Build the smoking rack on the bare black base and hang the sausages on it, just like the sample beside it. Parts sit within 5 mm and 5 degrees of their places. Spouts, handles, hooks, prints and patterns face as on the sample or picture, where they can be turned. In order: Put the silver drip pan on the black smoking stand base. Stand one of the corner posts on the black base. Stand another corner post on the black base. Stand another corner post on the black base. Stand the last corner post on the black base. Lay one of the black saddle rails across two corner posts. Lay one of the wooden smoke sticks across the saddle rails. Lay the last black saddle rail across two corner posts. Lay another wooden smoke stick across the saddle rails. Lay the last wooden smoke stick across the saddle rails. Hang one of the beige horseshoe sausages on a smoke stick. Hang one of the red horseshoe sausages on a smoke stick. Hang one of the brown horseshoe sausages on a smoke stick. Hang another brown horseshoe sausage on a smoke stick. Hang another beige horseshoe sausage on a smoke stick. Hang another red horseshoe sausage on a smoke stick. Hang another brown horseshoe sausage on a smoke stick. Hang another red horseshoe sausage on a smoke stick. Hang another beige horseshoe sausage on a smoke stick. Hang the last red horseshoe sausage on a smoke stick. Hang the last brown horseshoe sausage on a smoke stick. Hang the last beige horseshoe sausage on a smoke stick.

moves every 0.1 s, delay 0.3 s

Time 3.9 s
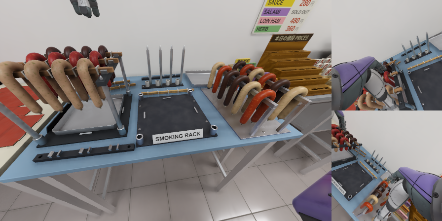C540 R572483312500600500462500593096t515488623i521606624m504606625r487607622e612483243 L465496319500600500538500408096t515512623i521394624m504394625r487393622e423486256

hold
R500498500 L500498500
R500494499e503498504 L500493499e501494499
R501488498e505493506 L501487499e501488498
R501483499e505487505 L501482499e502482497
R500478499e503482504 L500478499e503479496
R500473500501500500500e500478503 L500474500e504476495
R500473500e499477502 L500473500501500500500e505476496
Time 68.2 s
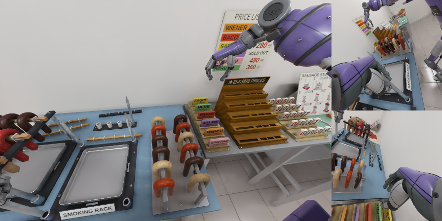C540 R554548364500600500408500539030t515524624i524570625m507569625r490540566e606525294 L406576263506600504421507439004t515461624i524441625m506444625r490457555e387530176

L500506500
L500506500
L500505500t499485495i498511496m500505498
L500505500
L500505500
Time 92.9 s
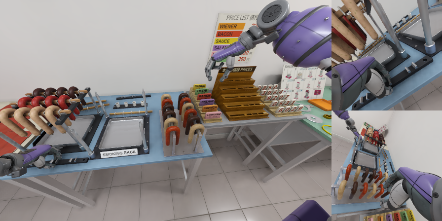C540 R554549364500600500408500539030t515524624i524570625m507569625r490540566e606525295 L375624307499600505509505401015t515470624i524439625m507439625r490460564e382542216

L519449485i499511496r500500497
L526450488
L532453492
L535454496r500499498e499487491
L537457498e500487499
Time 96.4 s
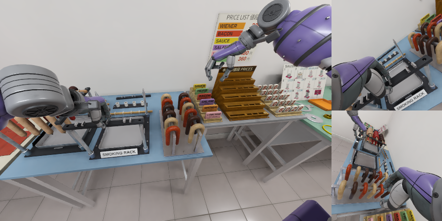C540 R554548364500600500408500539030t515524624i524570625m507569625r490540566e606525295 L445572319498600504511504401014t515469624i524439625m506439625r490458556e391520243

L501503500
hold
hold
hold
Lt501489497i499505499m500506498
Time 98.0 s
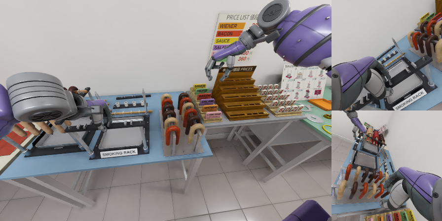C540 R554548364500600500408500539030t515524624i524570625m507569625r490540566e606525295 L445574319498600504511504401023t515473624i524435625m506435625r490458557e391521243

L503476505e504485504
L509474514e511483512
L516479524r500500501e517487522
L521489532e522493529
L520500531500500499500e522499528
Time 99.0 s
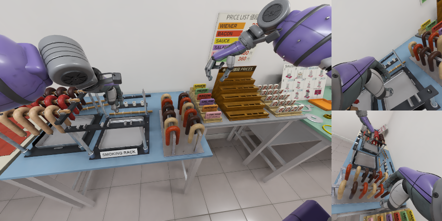C540 R554548364500600500408500539030t515524624i524570625m507569625r490540566e606525294 L455564334499600503511503401025t515473624i524433625m506433625r490460566e402515256

hold
B504500500
B514501500
B528501500
B542502500
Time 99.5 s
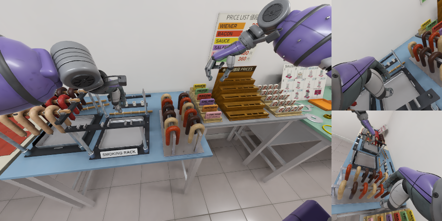C540 R554548364500600500408500538030t515524624i524570625m507569625r490540566e606525295 L456566336499600504511504401025t515473624i524433625m506433625r490460566e403516258

B553502499
B560503499
B559503500
B555503500
B548502500
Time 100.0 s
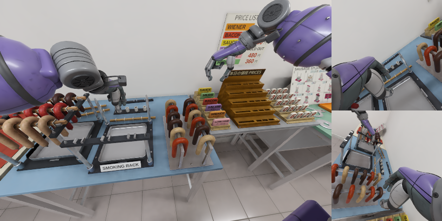C540 R554548364500600501408500539030t515524624i524570625m507569625r490540566e607525292 L456566336499600504511504401025t515473624i524433625m506433625r490460566e404516255

B537501499
B523501500
B509501500
hold
hold
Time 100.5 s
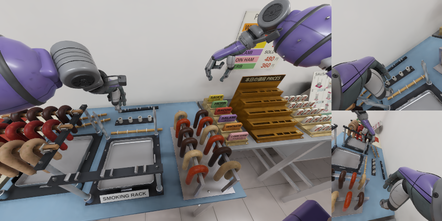C540 R554549364500600500408500539030t515524624i524570625m507569625r490540566e607525292 L456566335499600503511504401025t515473624i524433625m506433625r490460566e404516255

hold
hold
hold
hold
hold
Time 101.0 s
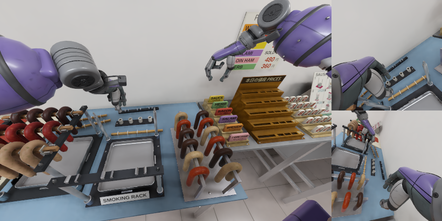C540 R554548364500600501408500539030t515524624i524570625m507569625r490540566e606525295 L456566336499600504511504401025t515473624i524433625m506433625r490460566e403516258

hold
L500503501
L503515505
L507530510
L511543514
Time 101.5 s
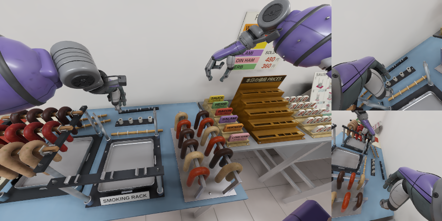C540 R554548364500600500408500539030t515524624i524570625m507569625r490540566e606525295 L456566335499600504511504401025t515473624i524433625m506433625r490460566e403516258

L512550517e515525517
L512552517501500500500e516527516
L512553517e518530516
L512552517501499500500e520532514
L512551517e521531512
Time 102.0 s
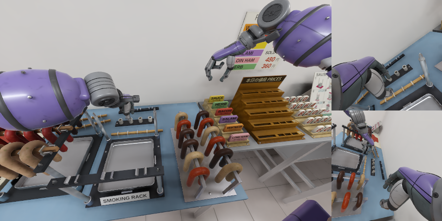C540 R554548364500600500408500539030t515524624i524570625m507569625r490540566e606525294 L460586342499600504511504401025t515473624i524433625m506433625r490460566e407525264

L509546513e519528509
L506536509501500500500e514523505
L503521505e508513502
hold
hold
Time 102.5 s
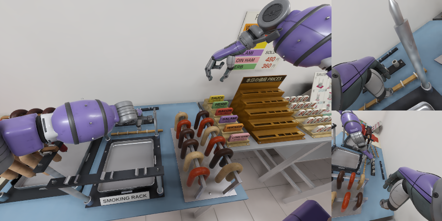C540 R554548364500600500408500539030t515524624i524570625m507569625r490540566e606525294 L466612350499600504512504401025t515473624i524433625m506433625r490460566e418541271

hold
L501505499
L501510499501500499500
L501513499
L499513500500500500500
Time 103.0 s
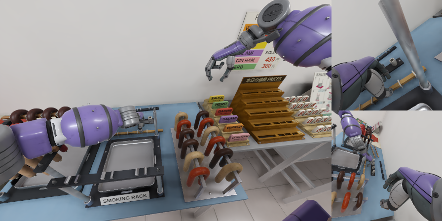C540 R554548364500600500408500538030t515524624i524570625m507569625r490540566e606525295 L466616351499600505512505401025t515473624i524433625m506433625r490460566e420545272

L500513500
L500511500
hold
L500502500
hold
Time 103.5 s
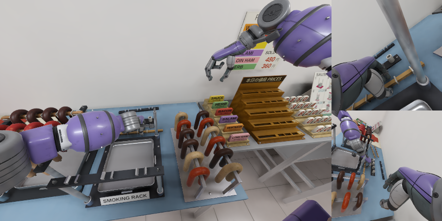C540 R554548364500600500408500539030t515524624i524570625m507569625r490540566e606525294 L467622351500600505511505401025t515473624i524433625m506433625r490460566e421549272

hold
Lt500498500i500502500m500503500
Lt500496500i500504500m500505500
Lm500505500
Lt500497500i500504500m500505500
Lt500497500i500504500m500505500
Lt500497500i500504500m500505500
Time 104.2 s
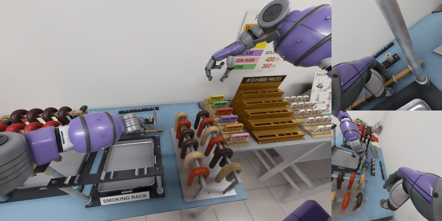C540 R554548364500600500408500539030t515524624i524570625m507569625r490540566e606525295 L467623351500600505511505401021t515472624i524435625m506435625r490460566e422550272

Lt500497500i500504500m500506499
Lt500497500i500504500m500506499
Lt500501500i500505500m500500499
Li500505500m500499500
Lt500497499i500500499m500502499
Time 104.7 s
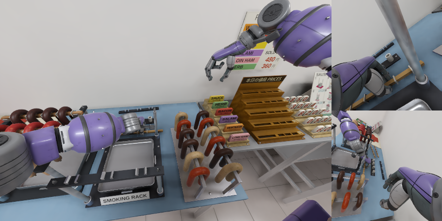C540 R554548364500600500408500539030t515524624i524570625m507569625r490540566e606525295 L467623351500600505511505401011t515468624i524441625m506442626r490460566e422550272

Lt500491498i499501499m500504499r500500499
L500498500t501488497i499502498m500506498r500500497
L500485500t501490498
L500469500i499504499r500500497e493480501
L499456500r500500497e491471501
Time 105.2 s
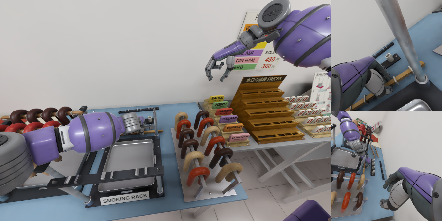C540 R554548364500600500408500539030t515524624i524570625m507569625r490540566e606525295 L467623351500600505511505401009t515468624i524443625m506444625r490460566e422550272

L498448500e490468499
L497447499500501500500r500500497e490469497
L496444499e490468496
L492446498r500499497e490469494
L490447497499501500500e490470492
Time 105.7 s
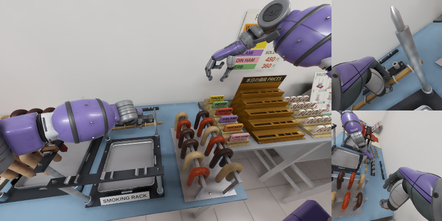C540 R554548364500600500408500539030t515524624i524570625m507569625r490540566e606525295 L466606351500600506512506401008t516467625i524443625m507444625r490460561e418539271

L485446496500502500500e487471488
L481451494500503500500r500499498e485475485
L472456493500503500500
L465463490499504500500
L458472485499506500500
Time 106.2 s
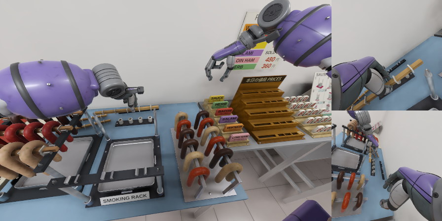C540 R554548364500600500408500538030t515524624i524570625m507569625r490540566e606525295 L461577349500600506509506401008t516467625i524443625m507444625r490459557e412523267

L453479481500507500500
L454487475500508500500e470500463
L456490470500508500500e471501459
L457491468500508500500e474504458
L457492468499508500500e477506458
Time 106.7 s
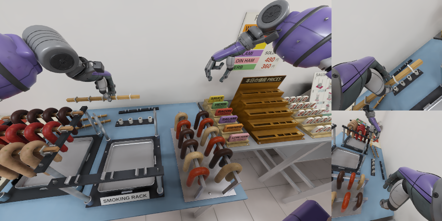C540 R554549364500600500408500538030t515524624i524570625m507569625r490540566e606525295 L442559342500600506500506400008t516467625i524443625m507444625r490458556e399517253

L456494468499507500500e481507459
L456494468499507500500e484507460
L456494468499507500500e488507462
L456493469500507500500e490507465
L456494470500506501500e494506469
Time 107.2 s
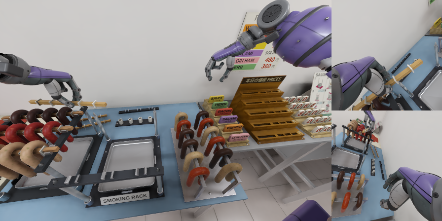C540 R554549364500600500408500538030t515524624i524570625m507569625r490540566e606525294 L418554325501600506486506401008t516467625i524443625m507444625r490458556e386519230

L455494470499506501500e496506472
L455494470499507500500e497505476
L454494469500507500500e498504479
L454494469500506500500e499503482
L456495470500506501500e501502486
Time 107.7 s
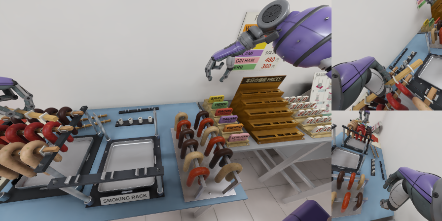C540 R554549364500600500408500538030t515524624i524570625m507569625r490540566e606525295 L395551308501600505474506404008t516467625i524443625m507444625r490458556e381523212

L463498476500505501500t499492498i500503499r499499500e501500492
L473500482499504500500
L486500491499502500500
hold
hold
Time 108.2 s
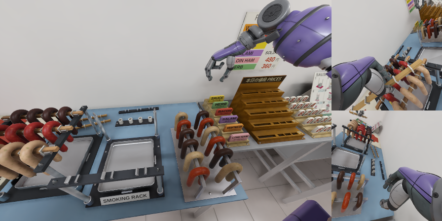C540 R554548364500600500408500539030t515524624i524570625m507569625r490540566e606525295 L372548292502600506463506407008t515467625i524443625m507444625r490458556e381524202

hold
L500500500 B500500503
B502498513
B505496528
B508494542
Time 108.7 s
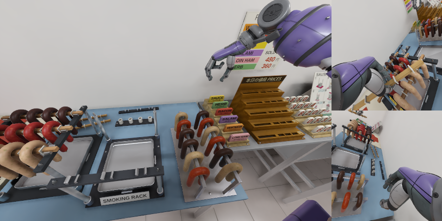C540 R554548364500600500408500539030t515524624i524570625m507569625r490540566e606525294 L368548290502600505461505408008t515467625i524444625m507444625r489457556e381524202

B511493554
B513492564
Lt501491497m499506497 B514491570
B514491574
B514491573
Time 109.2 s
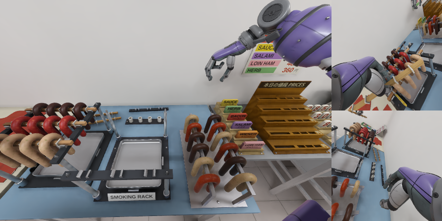C540 R554548364500600500408500538030t515524624i524570625m507569625r490540566e604525298 L368548290502600505461505408008t515467625i524444625m507444626r489457556e381524200

B514491569
B513492564
B511493555
B508495542
B505496531
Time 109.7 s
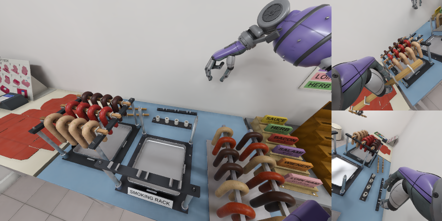C540 R554548364500600500408500538030t515524624i524570625m507569625r490540566e606525295 L368548290502600505461505408008t515467624i524443625m506444625r489457556e381524202

B502498515
hold
hold
hold
hold
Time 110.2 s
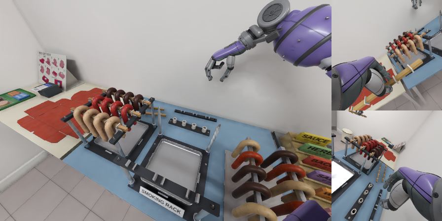C540 R554548364500600500408500538030t515524624i524570625m507569625r490540566e606525294 L368548290502600505461505408008t516467624i524443625m506444625r489457556e381524202

R500501501500501500500
R500507503500505500500
R499515505500510500500
R498522508500514501500
R498526510501517501500
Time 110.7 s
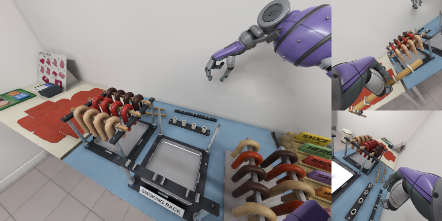C540 R554548364500600500408500539030t515524624i524570625m507569625r490540566e606525294 L368548290502600505461505408008t516467624i524443625m506444625r489457556e381524202

R498527511501519500500
R498527511500519500500
R497527511501518501500
R498528510501518501500
R498527510501518500500
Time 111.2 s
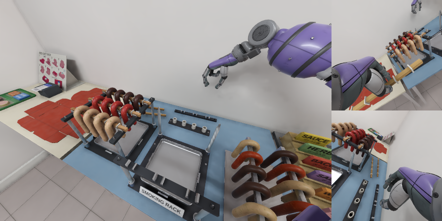C540 R554558368500600501419499559030t515524624i524570625m507569625r490540566e608528292 L368548290502600505461505408008t516467624i524443625m506444625r489457556e381524202

R498527510501518500500
R497527511501518501500 Lt499492498
R497527511501518501500
R497528511501519500500
R497528510501519500500e492503509
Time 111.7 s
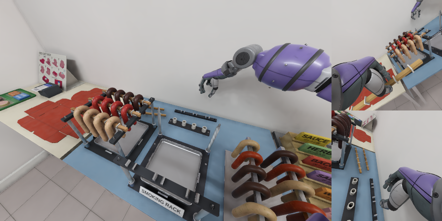C540 R552574374499600502446498584030t515524624i524570625m507569625r490540566e608531292 L368548290502600505461505408008t516467624i524443625m506444625r489457556e381524202

R497527510501518500500
R498525510501518500500
R498526509501519500500
R498526509501519500500
R498526509501518500500
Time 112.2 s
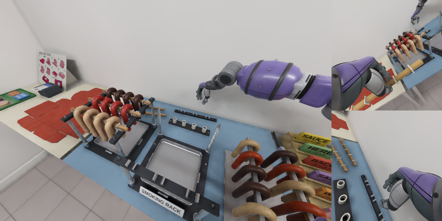C540 R550589380500600503477497597030t515524624i524570625m507569625r490540566e604533297 L368548290502600505461505408008t515467624i524444625m506444625r489457556e381524202

R497527509501518500500
R498527510501519500500
R498527509501518500500
R498525507500514500500e480509512
R498523505500511500500
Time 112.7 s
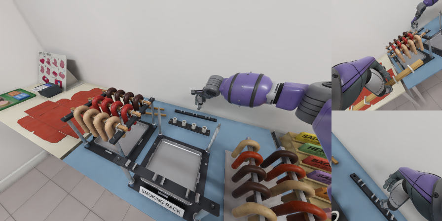C540 R549603385501600505511495599030t515524624i524570625m507569625r490540566e596539303 L368548290502600505461505408008t515467624i524444625m506444625r489457556e381524202

R499513503
hold
hold
hold
hold
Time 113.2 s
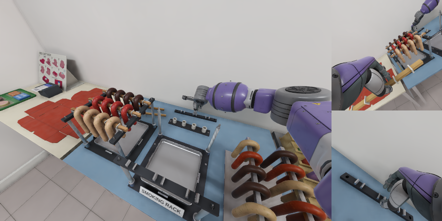C540 R548615388502600504534495594030t515524624i524570625m507569625r490540566e587544309 L368548290502600505461505408008t515467624i524444625m506444625r489457556e381524202

hold
R501505500500501500500
R501510500
R501514500
R500515500
R500514500
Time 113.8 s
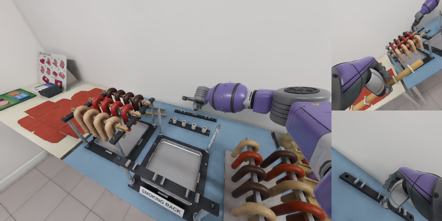C540 R549617388502600505535495594030t515524624i524570625m507569625r490540566e587544309 L368548290502600505461505408008t515467624i524444625m506444625r489457556e381524202

R500512500
R500508500
hold
hold
Rt500500501 Lt501491497
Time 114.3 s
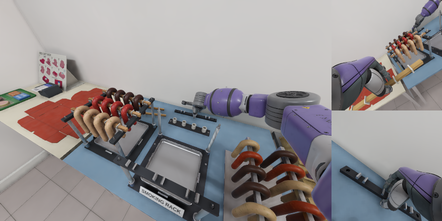C540 R549623389502600505535495594030t515524624i524570625m507569625r490540566e585548309 L368548290502600505461505408008t515467624i524444625m506444625r489457556e381524202

Rt500501501i500498501m500497500
Rt500504500i500496500m500495500
Rt501505500i500495500m500495500
Rt501506500i500494500m500495500
Ri500495500m500495500
Rt500506500i499495500m500495500
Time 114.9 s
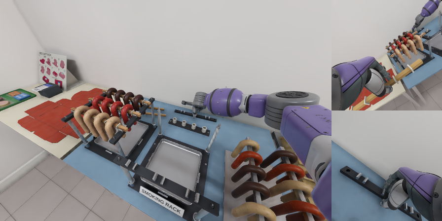C540 R549623389501600505535495594027t514525625i524568626m507567625r490540566e585548309 L368548290502600505461505408008t515467624i524443625m506444625r489457556e381524202

R501502500501500499500t500506500i499494500m499500500
Rt500502500i500496500
Rt501511497i499496499m500494498r500500499
Rt502520493i498492496m500490496r500500497
R501500500t503527490i498488495m500487495
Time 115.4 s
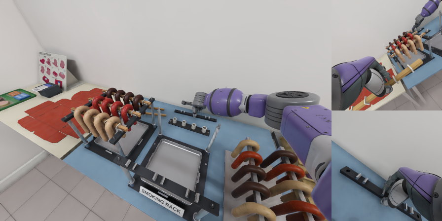C540 R548623389502600505534495594018t515529625i524561626m507561626r490540566e585548309 L368548290502600505461505408008t515467624i524443625m506444625r489457556e381524202

R501487500r500500497
R500470500500501500500i498487495m499487494r500500497
R498455496e511480498
R495448491500502500500r500500497e512477497
R492450483e513480495
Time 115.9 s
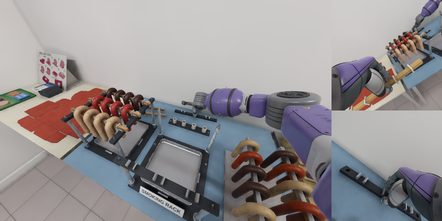C540 R549622388502600505534494594015t515531625i524560625m507560626r490541563e586547309 L368548290502600505461505408008t515467624i524443625m506444625r489457556e381524202

R487453475r500501497e512482494
R484459468499501500500
R481462464
R481467461i498488496r500501498 Lt500492498i499503499
R479468459
